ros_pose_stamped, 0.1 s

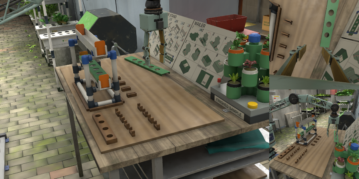R 1089 161 115, -2 -1 -100, 98 20 -2, 78. Base. Camera 476 -1287 628, 29 87 -39, 93 -35 -7
pose: {position: {x: 1.0893, y: 0.1607, z: 0.1150}, orientation: {x: -0.632, y: -0.775, z: 0.009, w: 0.004}}
gripper: {position: 0.0779}
base: {forward: 0.0000, left: 0.0000, turn_left: 0.000}

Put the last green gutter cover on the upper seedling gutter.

pose: {position: {x: 1.0928, y: 0.1634, z: 0.1090}, orientation: {x: -0.631, y: -0.776, z: 0.002, w: -0.001}}
base: {forward: 0.0001, left: 0.0000, turn_left: 0.000}
